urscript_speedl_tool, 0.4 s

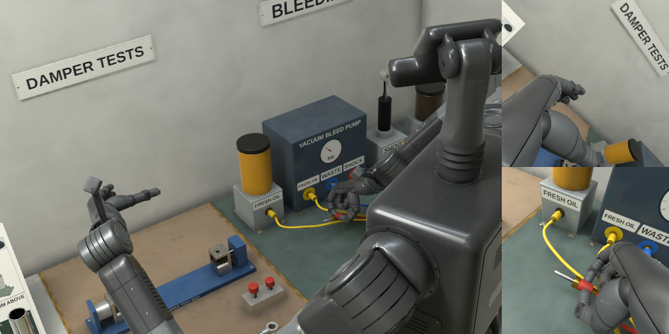R 136 1068 1364, -33 91 -25, -57 2 82, 2, tips 17 35 106, 18 59 108, 6 45 63, -10 42 57, -22 42 51. L -299 737 1073, 49 17 86, 87 -21 -45, 96, tips 15 12 123, 21 -106 124, 4 -106 125, -13 -107 122, -28 -104 102. Base. Camera 1124, -5 54 84, 100 8 0

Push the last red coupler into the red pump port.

speedl(in_tool([-0.064, 0.019, -0.052, -0.26, -0.03, 0.73]), a=5) # right
rq_move(255) # right
set_thumb([0.000, 0.000, 0.000]) # right
set_index([0.000, 0.000, 0.000]) # right
set_middle([0.000, 0.000, 0.000]) # right
set_ring([0.000, 0.000, 0.000]) # right
set_little([0.000, 0.000, 0.000]) # right
speedl(in_tool([0.000, 0.000, 0.000, 0.00, 0.00, 0.00]), a=5) # left
rq_move(0) # left
set_thumb([0.000, 0.000, 0.000]) # left
set_index([0.000, 0.000, 0.000]) # left
set_middle([0.000, 0.000, 0.000]) # left
set_ring([0.000, 0.000, 0.000]) # left
set_little([0.000, 0.000, 0.000]) # left
set_base([0.000, 0.000, 0.000])
